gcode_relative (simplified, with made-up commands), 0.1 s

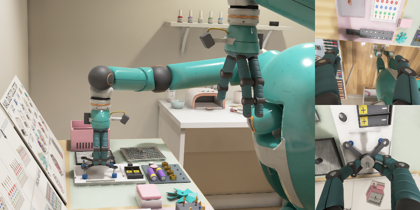R 593 -143 59, 1 2 -100, 7 100 2, 29, tips 0 -23 145, 12 24 147, -12 23 147. L 383 302 319, 0 0 -100, 0 -100 0, 126, tips 0 75 145, 12 -74 147, -12 -74 147. Base. Camera 746 1070 481, -25 -95 -21, -97 25 4

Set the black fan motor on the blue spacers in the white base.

T1 G91 G1 X0.0 Y-0.1 Z-2.2 A0.0 B0.0 C0.0 S14.5
